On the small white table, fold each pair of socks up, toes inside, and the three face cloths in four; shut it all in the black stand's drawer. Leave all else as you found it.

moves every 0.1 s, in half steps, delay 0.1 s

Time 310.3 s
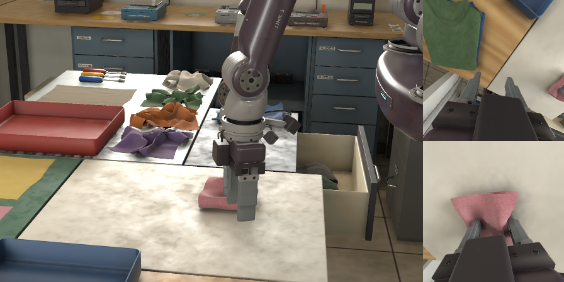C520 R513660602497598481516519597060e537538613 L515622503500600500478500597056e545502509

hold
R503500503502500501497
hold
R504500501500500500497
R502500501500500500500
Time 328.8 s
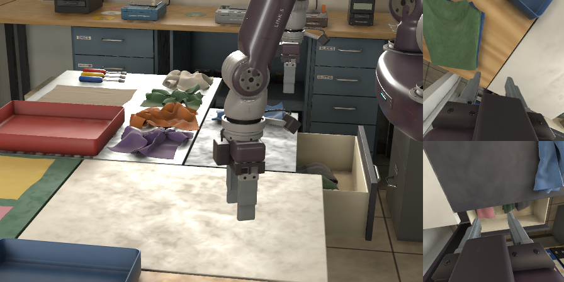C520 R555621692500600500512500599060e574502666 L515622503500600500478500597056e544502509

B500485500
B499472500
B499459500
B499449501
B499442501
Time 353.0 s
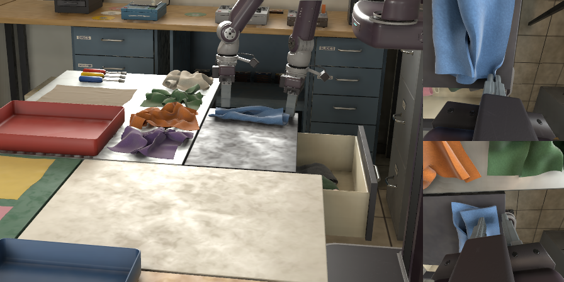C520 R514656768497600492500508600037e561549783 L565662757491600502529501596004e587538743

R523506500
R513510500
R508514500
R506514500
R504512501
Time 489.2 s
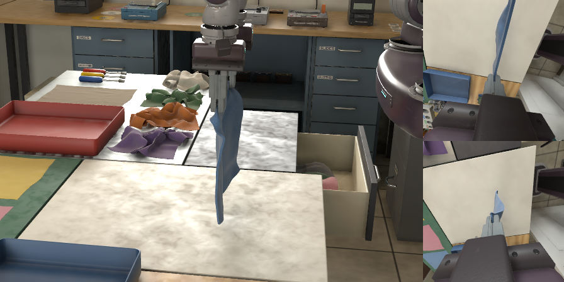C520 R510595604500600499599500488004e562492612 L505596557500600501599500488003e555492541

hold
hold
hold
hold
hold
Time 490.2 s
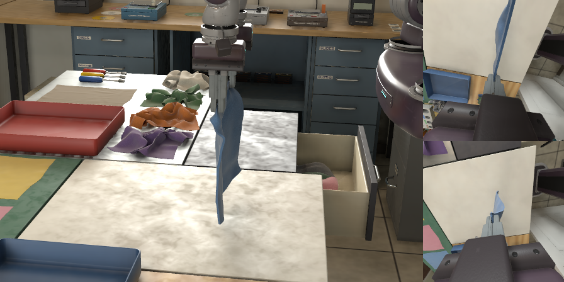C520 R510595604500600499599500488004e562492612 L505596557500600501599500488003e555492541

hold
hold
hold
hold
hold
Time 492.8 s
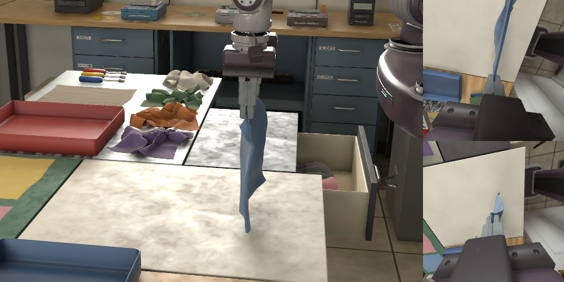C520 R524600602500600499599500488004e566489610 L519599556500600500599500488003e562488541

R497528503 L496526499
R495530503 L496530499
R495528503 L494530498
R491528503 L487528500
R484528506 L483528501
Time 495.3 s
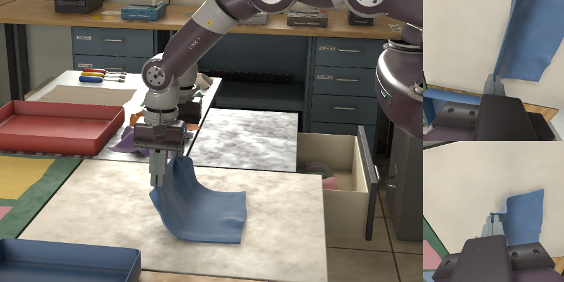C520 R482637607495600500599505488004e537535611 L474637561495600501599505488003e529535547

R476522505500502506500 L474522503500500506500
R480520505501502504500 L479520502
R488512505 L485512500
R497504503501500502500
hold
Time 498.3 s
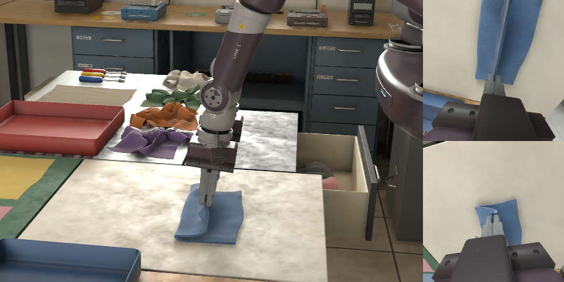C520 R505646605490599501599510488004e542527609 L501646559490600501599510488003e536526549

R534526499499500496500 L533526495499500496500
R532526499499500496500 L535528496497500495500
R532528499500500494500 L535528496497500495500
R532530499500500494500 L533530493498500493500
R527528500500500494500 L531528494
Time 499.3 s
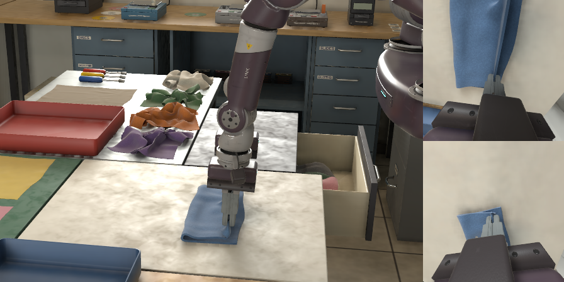C520 R515656604496600499599504488004e541533607 L512656558496600500599504487003e536533550

R506500502502500501507 L505500497500500500508
R510500501500500500508 L511500497498500499509
R515500500 L515500498
R515500498500500500514 L515498500500500500516
R515498498 L515498500
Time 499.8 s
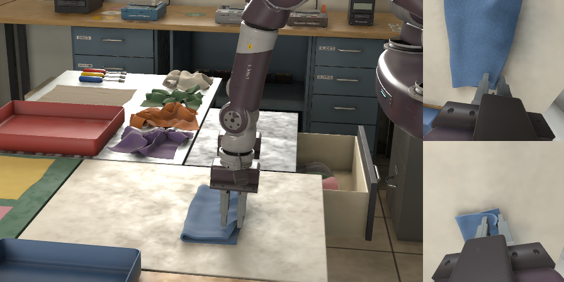C520 R517656604496600500599504488035e541533607 L514657557497600500599503487035e536533550

R517498499501500498513 L518498497501500498513
R518496497501500496500 L520498497
R520496497499500496513 L520496497499500496513
R517496499499500496500 L517496499
R515496500 L513494500499500498500
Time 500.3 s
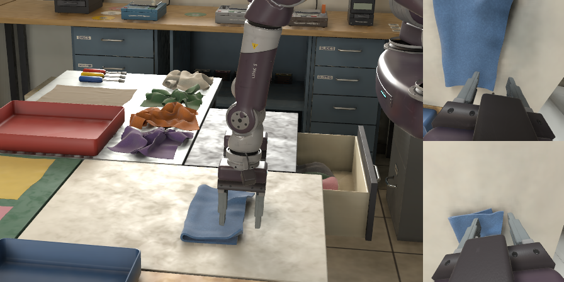C520 R521656604499600500599501488062e541532606 L518656557499600500599501487062e537532551

R509492498 L509492498
R504488499 L504488499
R502480499500498500500 L501480498
R500474500 L501472498
R500466500501496498500 L501466498
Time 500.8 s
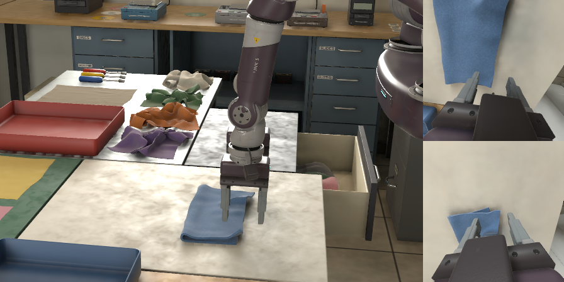C520 R522653603499600500599501489062e542529606 L519653557499600500599501487062e538529551

R500460500500494500500 L499460498
R500456500500492500500 L499454496
R496452499500494500500 L497450497
R496464499500496500500 L499462498
R498482499
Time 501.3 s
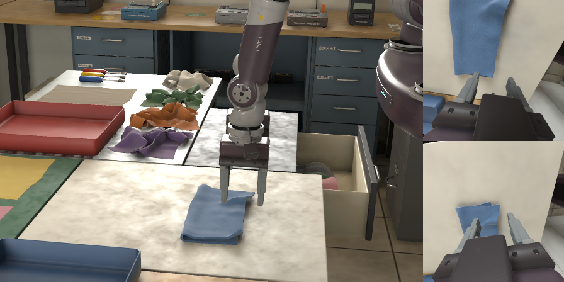C520 R521642603499600500600501494062e545520607 L518642556499600500599501487062e541520549

L500496500
hold
hold
R498494493500492500500 L500490485500494500500
R493490481501480498500 L499476460500488500500
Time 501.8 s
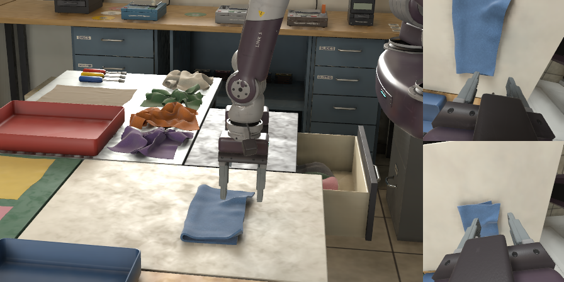C520 R521641603500600500600500495062e546519607 L518641556500600500599500488062e541518548

R487488473501472498500 L496470444500486500500
R484488470501472498500 L497470441500484500500
R484490470498470499500 L496470443500484500500
R486492471498470499500 L496470444500484500500
R488492471501472498500 L495470446498484499500
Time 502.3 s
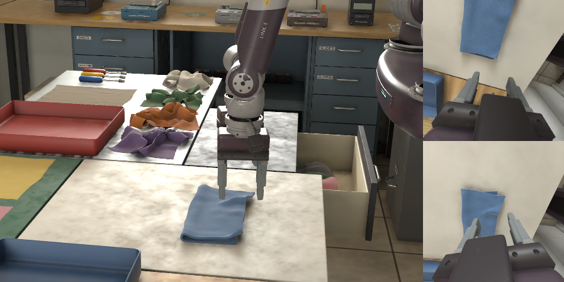C520 R517639596501600500598499520062e546519603 L516634542499600500600501501062e542512538

R486492469501472498500 L496472449498484499500
R488494469500472500500 L496476451500484500500
R490498470500470500500 L497480453500484500500
R488496469500470500500 L498482456498484499500
R488496469501472498500 L497484460498484499500
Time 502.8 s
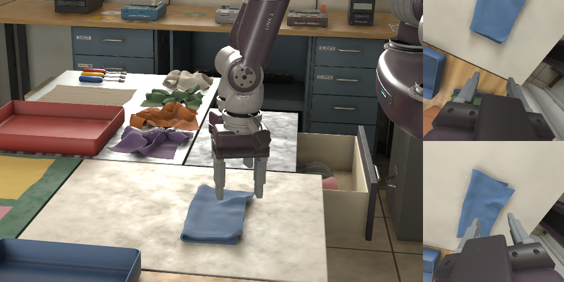C520 R513638588502600501589498545062e546520598 L515628528500600501599500516062e544506529

R488498469500472500500 L497488462498486499500
R491498468498470499497 L496490463500486500500
R493500469498470499500 L498490466500484500500
R491500468500472500500 L498490466498484499500
R491502466500472500500 L497492468498486499500
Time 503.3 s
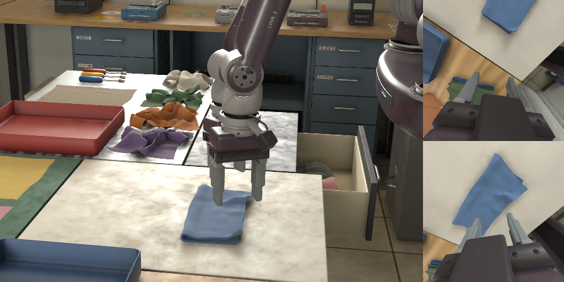C520 R510638579503600502574497567059e546523593 L514625518500600500595500530062e545505522

R491504466501472498500 L499492468500486500500
R491506466501470498500 L498492470499484502500
R491508466500470500500 L498492470498484501500
R493510467500472500500 L498492472498486499500
R493510467502472501500 L497492474500486500500
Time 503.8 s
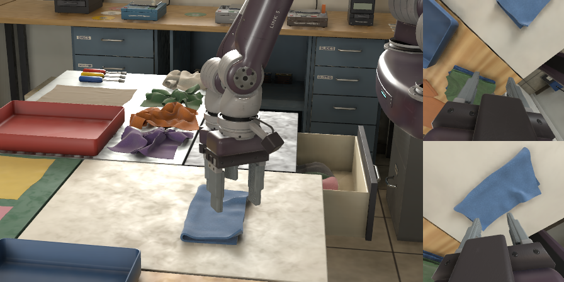C520 R507639570503600504553495584059e547529587 L513623510500600500590500543062e546504517

R493512467502472501500 L499494475500486500500
R494516465500470500500 L500496477500486500500
R494518465500470500500 L500496477500484500500
R494518465500472500500 L500496479500484500500
R494518465500472500500 L499496481498486499500
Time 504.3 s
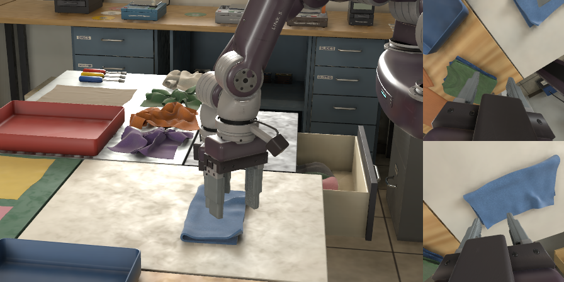C520 R505644560502600507529493595059e547537581 L512623503500600500584500555062e546504512

R494520463502470501500 L498496485498486499500
R497514474502478501500 L501496490500490500500
R500506487499490502500
hold
L501498502
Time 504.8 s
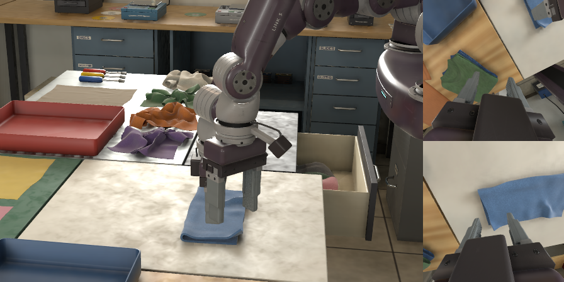C520 R503647553501600508512492599059e548546577 L512622500500600500579500561062e546505510

hold
hold
R499516502
R498536501
R499544504
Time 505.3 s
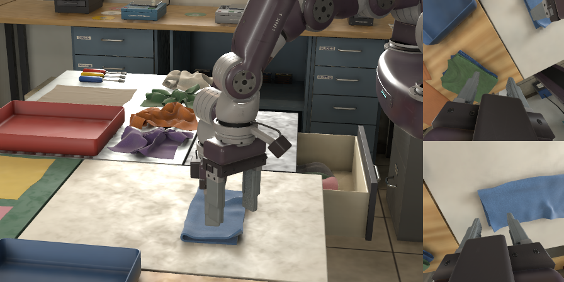C520 R503650553501600508512492599059e548547577 L511622500500600500579500561062e546505510

R497538503
R499530502
R502524501
R502518501
R501516502
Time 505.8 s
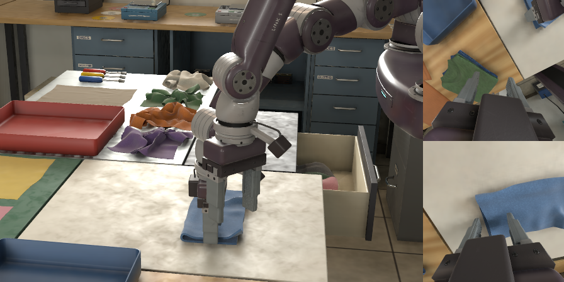C520 R502659554501600508512492599059e548558578 L511622500500600500579500561062e546505510

R501510502
R501506502
R503506505
R503504509500500500492
R503504511
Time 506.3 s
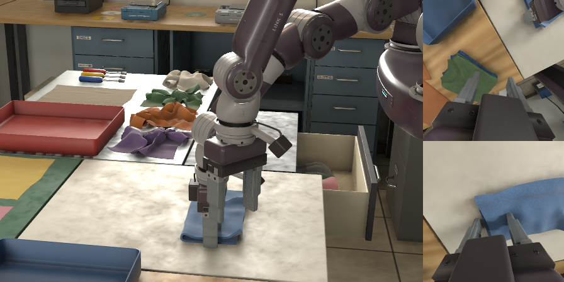C520 R502661554501600508512492599059e549561578 L512622500500600500579500561062e546505510

R504504514498500499486
R504504514
R505504512500500500492
R505504512500500500500
R505504512500500500493
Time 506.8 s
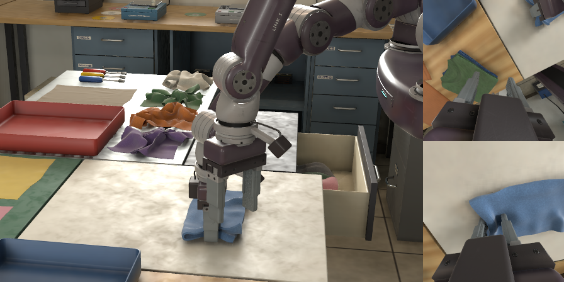C520 R502661556501600508512492599034e548559579 L511622500500600500579500561062e546505510

R506504514
R507506512498500499492
R507504512
R505504512500500500492
R505504512
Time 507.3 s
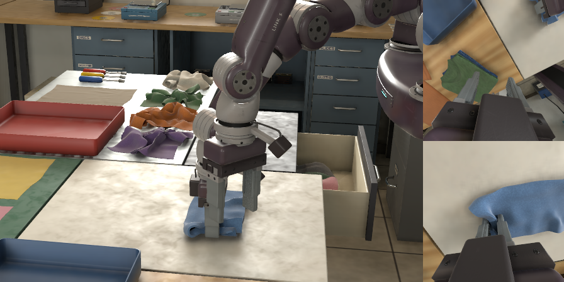C520 R502660558500600507512493599015e547557579 L511622500500600500579500561062e546505510

R505506510500500500492
R507506506499500498492
R507508506501500498494
R505508506500500500494
R505506506500500500494
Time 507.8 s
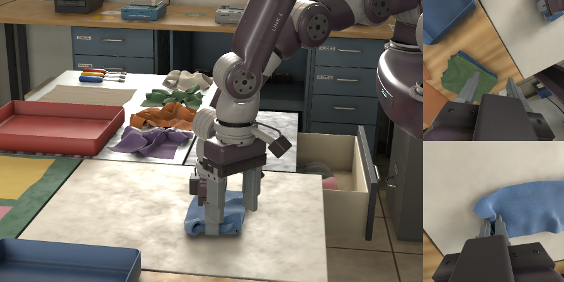C520 R502660559500600508512492599012e547556580 L511622500500600500579500561062e546505510

hold
hold
R507508504
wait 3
R505494506498500499500
R505482506496500499500
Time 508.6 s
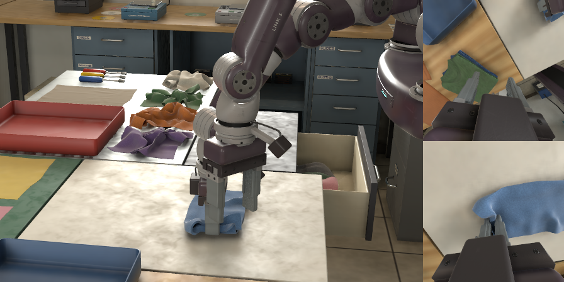C520 R502660559500600507512493599011e547556580 L511622500500600500579500561062e546505510

R505474504494500498500
R505470504492500500500
R503466503491500502500
R503468505491500502500
R503470509492500500500
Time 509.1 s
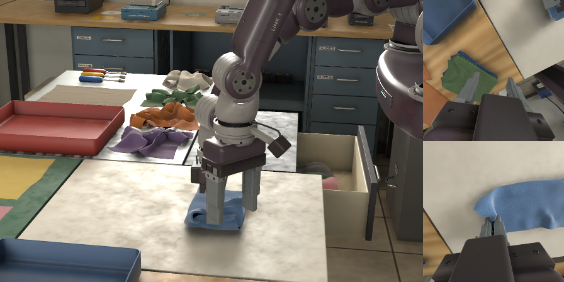C520 R503654560500600502512498599009e546547582 L511622500500600500579500561062e546505510

R503470511492500500500
R503468518489500501500
R504468522489502501500
R505472526487502500500
R506476529487500500500
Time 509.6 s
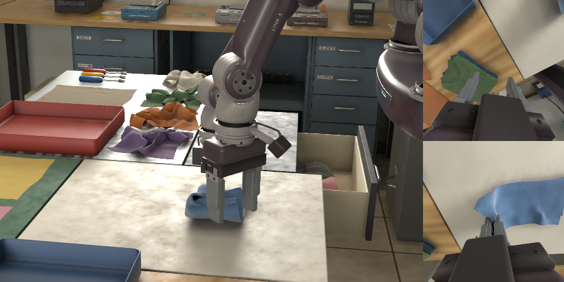C520 R503646563499600493512507599009e545536586 L511622500500600500579500561062e546505510

R506480531487500500500
R506486531487500500500
R506494529487500502495
R506496529487500502500e488488532 Le500502500
R506498531485500502500
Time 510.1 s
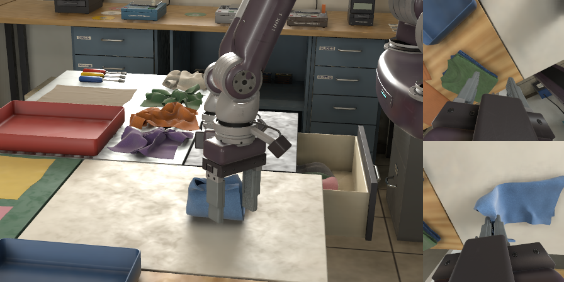C520 R504642570497598481512519597009e544530594 L511622500500600500579500561062e546505510

R505500533485500500500
R507502533485500502500
R507502533485500502500
R506504535485500502500
R504506535485500502500
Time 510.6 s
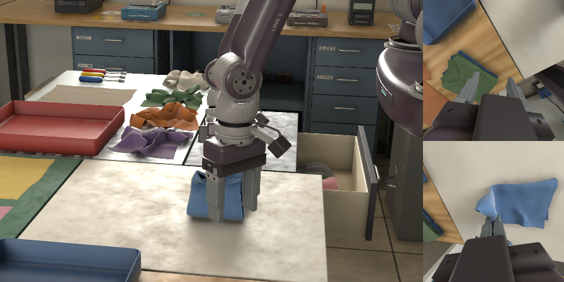C520 R505643579496595469512531594007e543529604 L511622500500600500579500561062e546505510

R504504522
R503500509
hold
hold
hold
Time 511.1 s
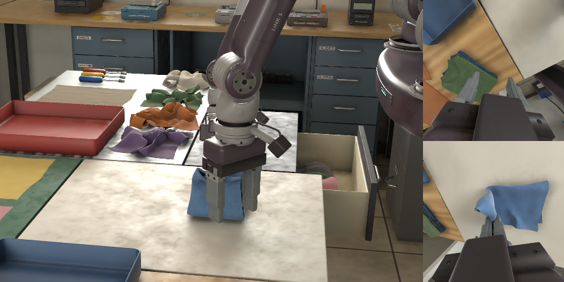C520 R506644583495593463511537592007e542530609 L511622500500600500579500561062e546505510

R505506518494500500500
R506512535489500501500
R507514540487500502500
R506514537487500502500
R506516531489502503500
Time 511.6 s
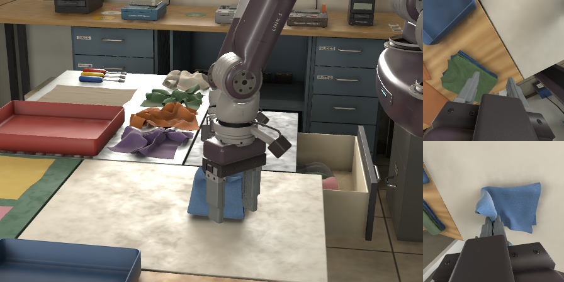C520 R506646589495590458511543590007e542533615 L511622500500600500579500561062e546505510

R505516526489502501500
R504514522491500502500
R505514520491500502500
R503516518491500502500
R504516514491500502500
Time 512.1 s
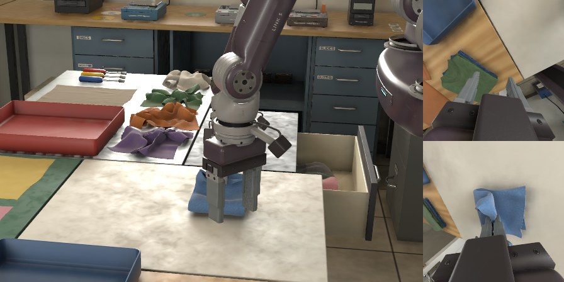C520 R507650595494586450510551586007e541539623 L511622500500600500579500561062e546505510

R503516511491500502500
R504514507493500502500
R503508505496502501500
hold
hold
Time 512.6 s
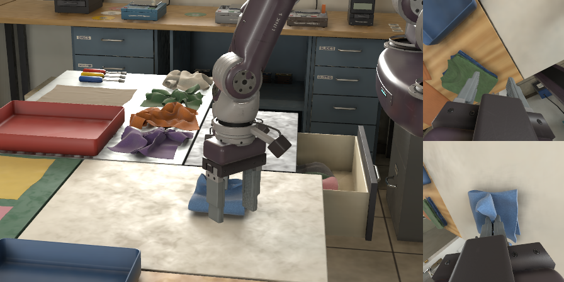C520 R507655598493583444510556582007e541544627 L511622500500600500579500561062e546505510

hold
R503500503502498499510
R504500507506498500517
R503500511509500498500
R502498513511500499513
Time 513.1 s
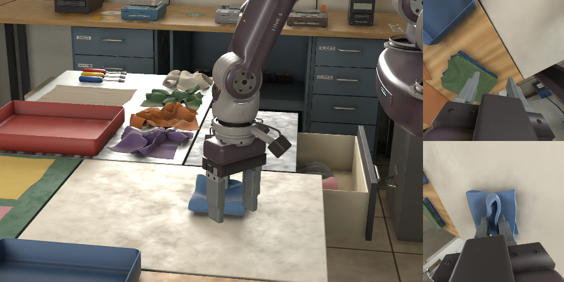C520 R508655599493584447510554584024e541544627 L511622500500600500579500561062e546505510

R504498514513500498500
R504498516517500499513
R503496518519500499500
R503494520521500498507
R505492524520500497500
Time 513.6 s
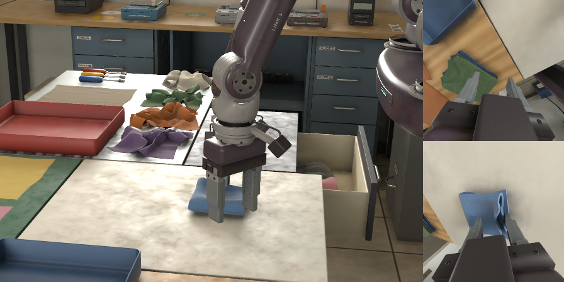C520 R508655603495591459511541590057e541540625 L511622500500600500579500561062e546505510

R505492526520500497507
R505490524520500497500
R506488521520500497500
R504482514518500497500
R503476505518500497500
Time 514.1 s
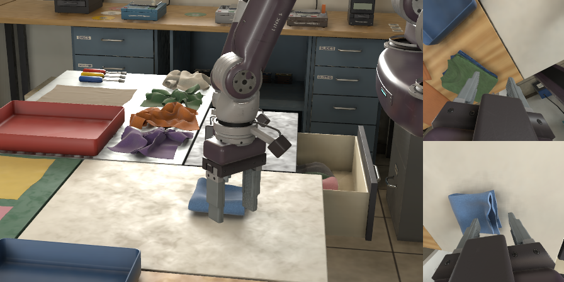C520 R509652609497597475512525596064e540534622 L511622500500600500579500561062e546505510

R502472501515500498500
R501470496515500500500
R502472492513500498500
R501478488511498497500
R499480481511500499500
